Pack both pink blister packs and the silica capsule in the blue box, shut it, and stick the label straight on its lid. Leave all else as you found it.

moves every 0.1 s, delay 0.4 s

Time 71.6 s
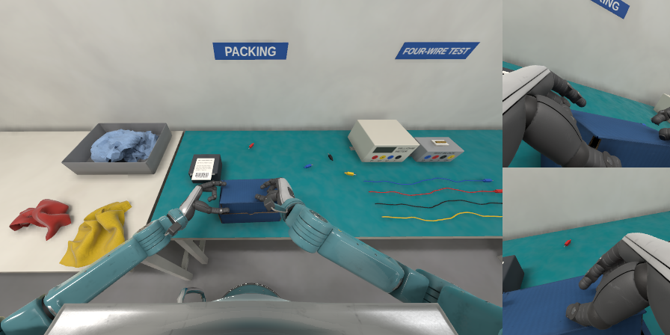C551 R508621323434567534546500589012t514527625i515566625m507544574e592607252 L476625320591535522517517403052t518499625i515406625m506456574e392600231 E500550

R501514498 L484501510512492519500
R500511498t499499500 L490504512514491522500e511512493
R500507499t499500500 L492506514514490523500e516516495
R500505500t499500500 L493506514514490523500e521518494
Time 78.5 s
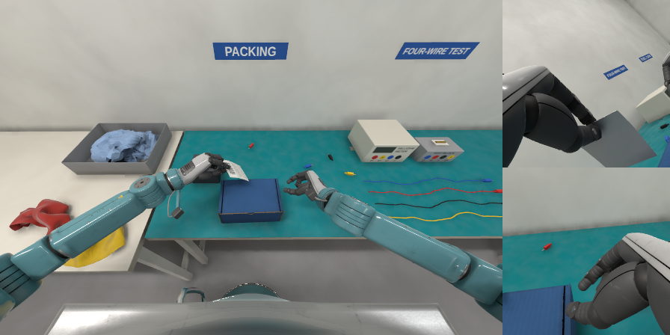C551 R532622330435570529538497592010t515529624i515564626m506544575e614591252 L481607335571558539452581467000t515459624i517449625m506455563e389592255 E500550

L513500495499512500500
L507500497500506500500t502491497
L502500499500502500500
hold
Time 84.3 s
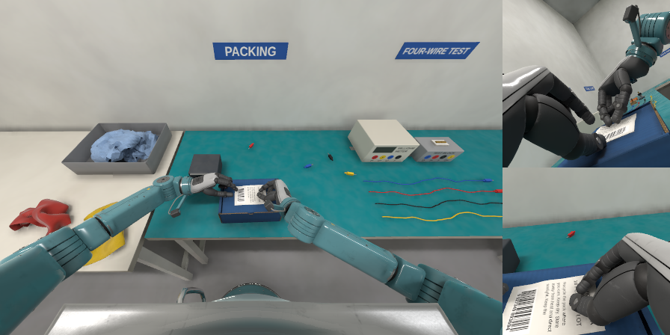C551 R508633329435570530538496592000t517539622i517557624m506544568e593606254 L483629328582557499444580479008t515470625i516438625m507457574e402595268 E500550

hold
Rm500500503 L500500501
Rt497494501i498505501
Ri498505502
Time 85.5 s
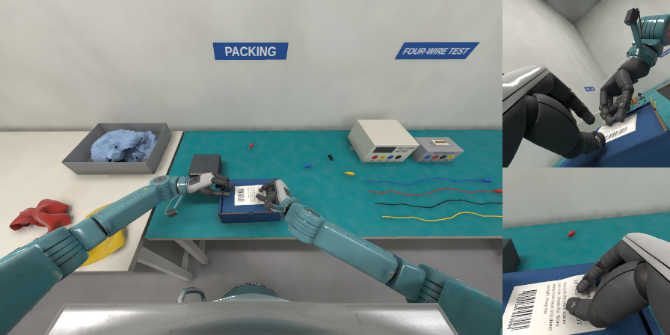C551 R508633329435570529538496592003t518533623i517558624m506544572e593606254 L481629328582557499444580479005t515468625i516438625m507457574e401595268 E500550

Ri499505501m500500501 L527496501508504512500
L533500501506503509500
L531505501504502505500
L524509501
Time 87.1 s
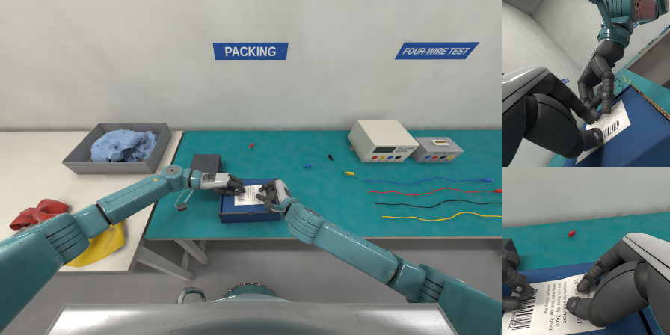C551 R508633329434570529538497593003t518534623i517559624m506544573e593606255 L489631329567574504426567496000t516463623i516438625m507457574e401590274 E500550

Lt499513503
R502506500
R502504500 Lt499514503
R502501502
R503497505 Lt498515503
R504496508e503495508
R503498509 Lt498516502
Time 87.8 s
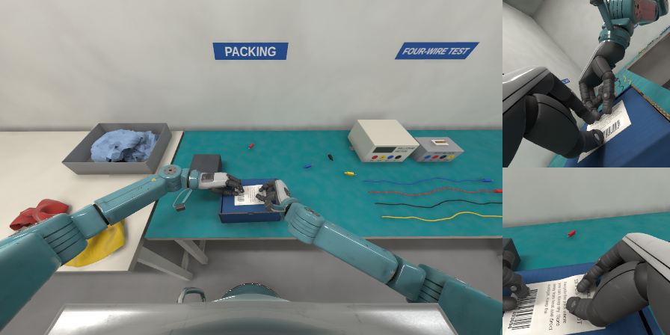C551 R508633329434570529538497593002t518534623i517559624m506544573e593606255 L488631328567574504426567496002t515465623i516438625m507457574e401590274 E500550

R502501508m500500501 L498505500500500501500
R502505506 Lt498516502
R501506504 Lt498517503
R501507502
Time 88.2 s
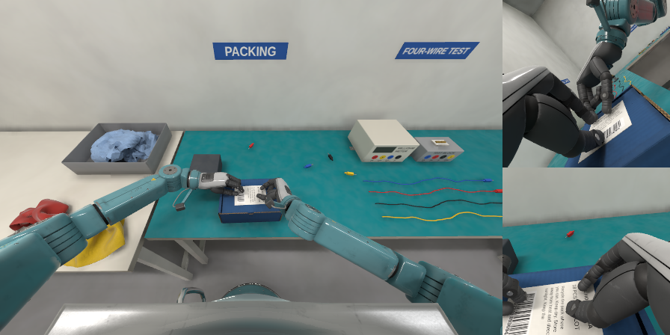C551 R509632330435571529538497592008t516530624i516563625m506544573e594605256 L488630328567574503426568496003t516465624i516438625m507457574e400590274 E500550

R500508501t498500500i499502501
Rt497500500
Lt499517502
Rt496500500i498504501
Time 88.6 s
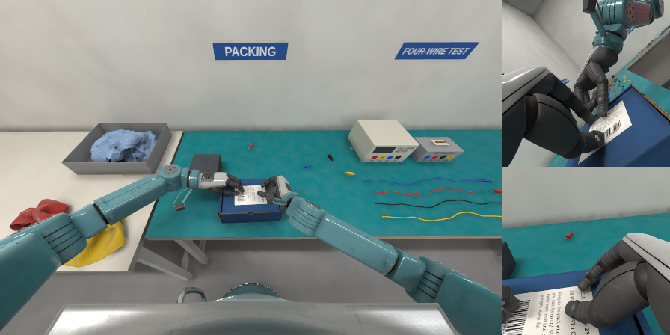C551 R510633333435570529538497593009t517529625i516563625m506544574e594604258 L488631329567574504426567497003t515466624i516438625m507457574e400590274 E500550

Lt499518502
R500507500t495498499i498507501
R499504500t495492499i498514500 L498503500
R498501500499499499500t495489499i499517500 L496501500
R492496499499495499500t496488500i499517501 L492498500t499518502
R484493497499491500500t497490500i500509500 L487497499t499516502
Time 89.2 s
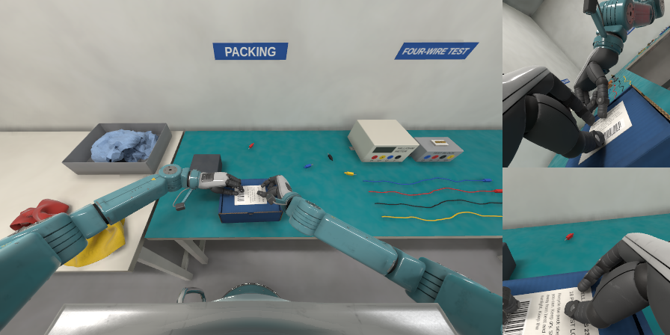C550 R510633333435570529538497592009t517529625i516562625m506544574e594605258 L488630329567574504426567497004t515466624i516438625m507457574e400590274 E500550

R473492495500487500500t499496500i500498500 L484499499t499513501
R466495494500484500500t502502501i501494500e493493521 L483502499t499508500
R467500495500484500500 L486506500t499505500
R472505496500486500500 L489509500t500504500
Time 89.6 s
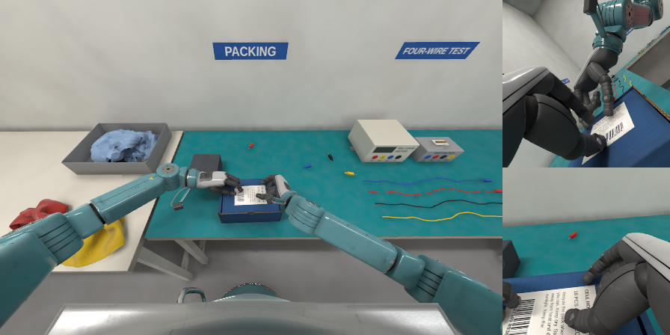C551 R508632332435571527535497594024t513521624i514577625m506544574e594604258 L487629328567574504426567496009t515471625i516438625m507457574e399589273 E500550

R481508497500491500500t501502500i500498500 L494510500t499504501
R493509499500495500500t501501500i500499500 L496509499t499506501
R505508500 L498507499t499507502
R516506501
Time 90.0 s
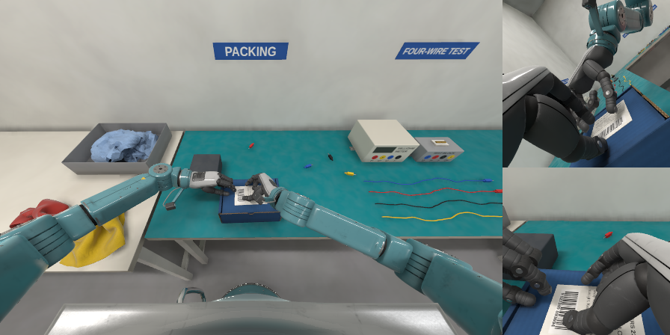C551 R494630329430571511513497599024t514519625i515574625m506544574e591602266 L481629328567574504426567497010t515473625i516438625m507457574e396588272 E500550

R524506501
R528505501
R530505501t497501500 Lt499511502
R530505502i498501500e524487495
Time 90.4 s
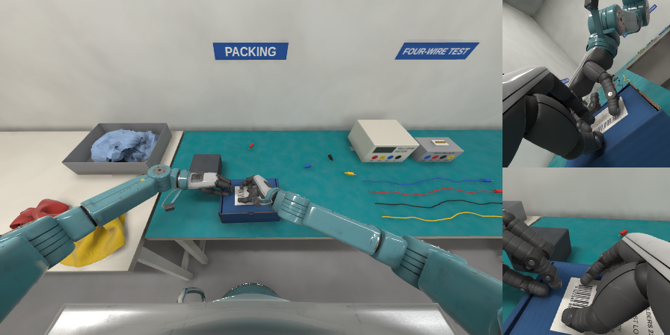C551 R492633329429570506505497600022t517520625i516573625m506544574e590601268 L480631328567574504426567496004t515466624i516438625m507457574e397588271 E500550

R528505502
R525505501t496500499 Lt500512502
R520505501t496500499
R514505501t496499499i498502500
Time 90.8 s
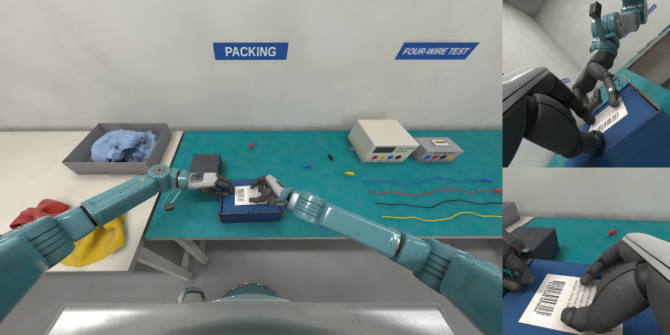C551 R503633329429570506505496600022t517521625i516572625m506544574e598598265 L480631328567574504426567496003t515466624i516438625m507457574e397588272 E500550

R509505501t496499500 Lt500513502
Rt496499500
Ri498502500
Rt496499500
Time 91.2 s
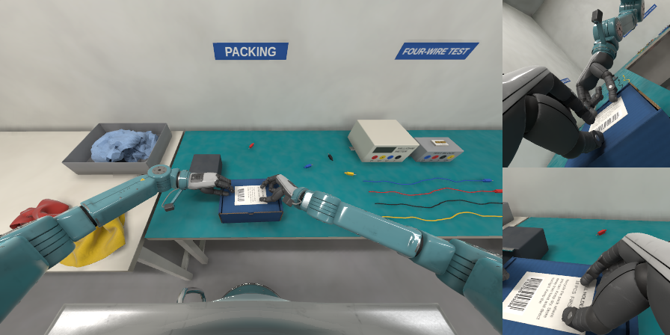C551 R511633330429570506505496600021t516521624i516572625m506544574e605594264 L480631328567574504426567497003t515466624i516438625m507457574e397588272 E500550

Ri498502500
R503503500t496493500i498509500 L500502500t500521502i500494500
R503497500t495491500i498511500 L500497499t500529501i500488500
R504492500t496490500i499511500 L497492499t500536499i499483500
R506488500i500505500 L492491499t500535498
R512485499t502500500i501498500 L485488498t500529497i500493500
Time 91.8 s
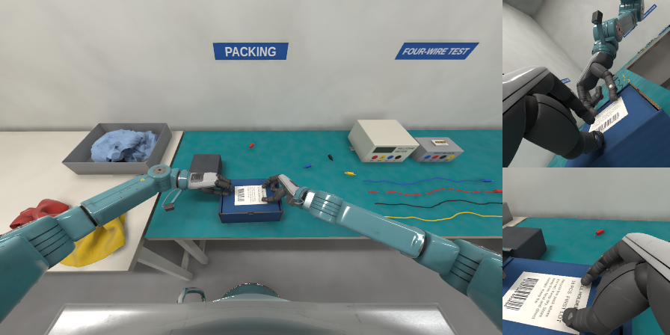C551 R512633330429570506505496600022t516521624i515572625m506544574e606593263 L480631328567574504426567497004t515467624i516438625m507457574e397588272 E500550

R521481498t503502500i501496500 L477484495t502522497
R530478495t503503500i501496500 L468480492t502514497
R538475492 L461475489t501491501
R541476492e533460484 L460475488t500481502
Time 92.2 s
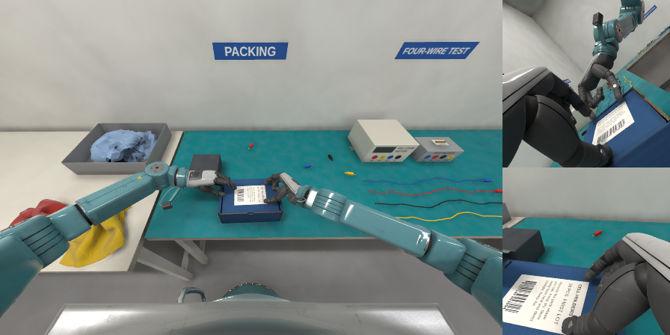C551 R514630329429571506506497600037t511512624i514583625m506544574e608591263 L479627328567574504426567497032t516487625i515423625m507456574e394587271 E500550

R538479492e529460484 L463479489t499481502
R530484494 L470484492t498488501
R521490496 L479490494
R513494498 L488494496
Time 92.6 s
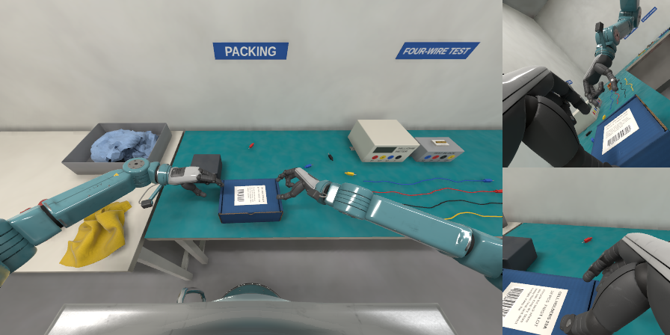C551 R526620327430571506506497600033t515514624i515579625m506544574e619581259 L467618325567575504426567496052t517506622i515421625m507456574e385580265 E500550

hold
L499500500t500499500
hold
hold
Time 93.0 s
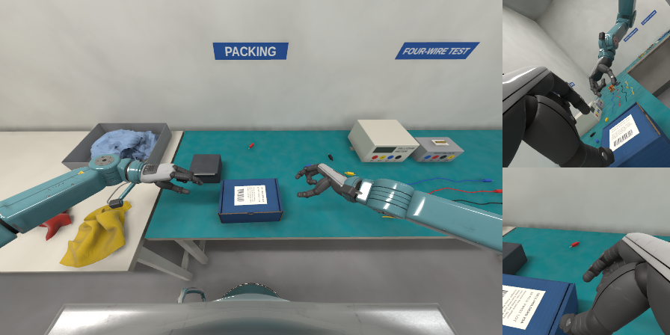C551 R538614325430571506506497600032t515514624i515579625m506544574e628568253 L455612321567575504426567496034t516488624i515421625m507456574e378573259 E500550

hold
hold
hold
hold
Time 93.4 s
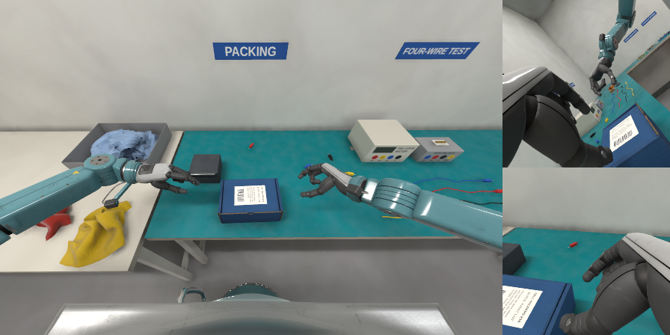C551 R540613324429571506506497600032t515514624i515579625m506544574e629566253 L453611320567574504426567496032t515486625i515421625m507456574e377573258 E500550

hold
hold
hold
hold
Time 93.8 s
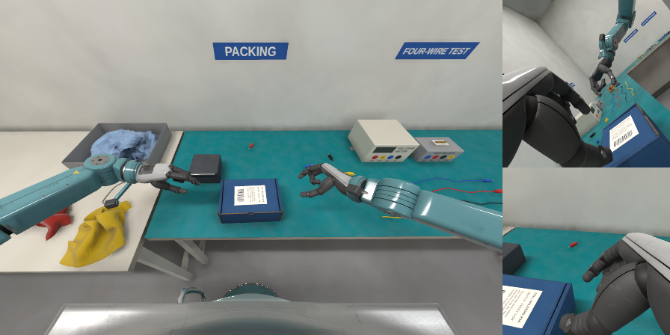C551 R540613325430571506506497600032t515514624i515579625m506544574e629566253 L453611320567574503426567496032t515486625i515421625m507456574e377573259 E500550

hold
hold
hold
hold
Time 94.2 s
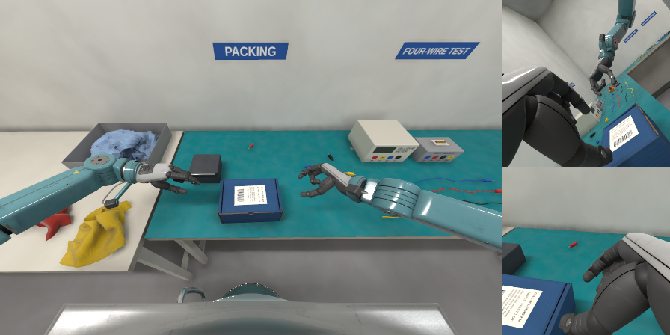C551 R540613325430571506506497600032t515514624i515579625m506544574e629566253 L453611320567574503426567496032t515486625i515421625m507456574e377573259 E500550

done
